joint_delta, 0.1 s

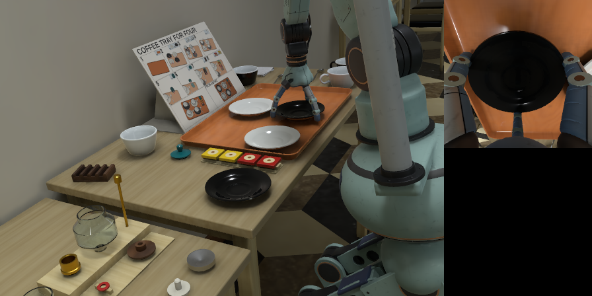R joints 42 24 123 15 26 -25, 268 -275 785, -1 -1 -100, 87 -50 0, 142, tips 0 -84 145, 71 40 146, -71 40 146. Torso joints 190. Base. Camera -252 1000 1305, 49 -77 -41, -86 -50 -11

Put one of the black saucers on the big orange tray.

R499506500504494497492t500514504i484489505m516490505 B500500500
